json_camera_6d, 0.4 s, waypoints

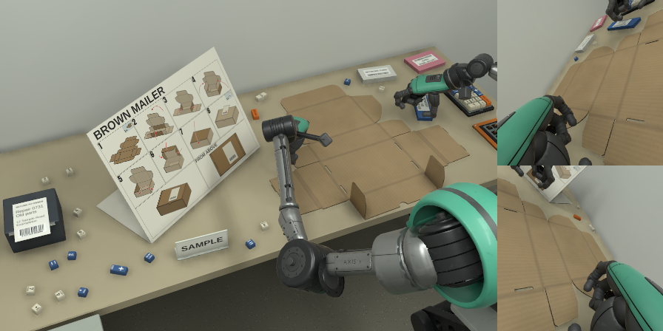R 450 -144 1601, -14 68 72, -93 -34 14, 30, tips 16 16 107, 16 78 107, 6 43 75, -10 41 66, -21 39 60. L 128 -38 1496, 6 61 79, -33 76 -56, 29, tips 16 -16 107, 16 -78 107, 6 -43 74, -10 -40 66, -21 -39 60. Base. Camera 1089, 0 -71 -70
{"right": {"position": [0.450, -0.144, 1.601], "rotation": [-0.343, 0.652, -0.676, -0.929, -0.342, 0.142], "gripper": 0.030, "thumb": [0.016, 0.016, 0.107], "index": [0.016, 0.078, 0.107], "middle": [0.006, 0.043, 0.075], "ring": [-0.010, 0.041, 0.066], "little": [-0.021, 0.039, 0.060]}, "left": {"position": [0.128, -0.038, 1.496], "rotation": [0.941, 0.232, -0.246, -0.334, 0.757, -0.562], "gripper": 0.029, "thumb": [0.016, -0.016, 0.107], "index": [0.016, -0.078, 0.107], "middle": [0.006, -0.043, 0.074], "ring": [-0.010, -0.040, 0.066], "little": [-0.021, -0.039, 0.060]}, "base": [0.000, 0.000, 0.000]}

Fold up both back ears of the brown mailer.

{"right": {"position": [0.438, -0.124, 1.665], "rotation": [-0.348, 0.655, -0.671, -0.927, -0.344, 0.146], "gripper": 0.030, "thumb": [0.016, 0.016, 0.107], "index": [0.016, 0.078, 0.107], "middle": [0.006, 0.043, 0.075], "ring": [-0.010, 0.041, 0.066], "little": [-0.021, 0.039, 0.060]}, "left": {"position": [0.112, -0.017, 1.558], "rotation": [0.942, 0.235, -0.238, -0.331, 0.758, -0.562], "gripper": 0.030, "thumb": [0.016, -0.016, 0.107], "index": [0.016, -0.078, 0.107], "middle": [0.006, -0.044, 0.074], "ring": [-0.010, -0.040, 0.066], "little": [-0.021, -0.039, 0.060]}, "base": [0.000, 0.000, 0.000]}
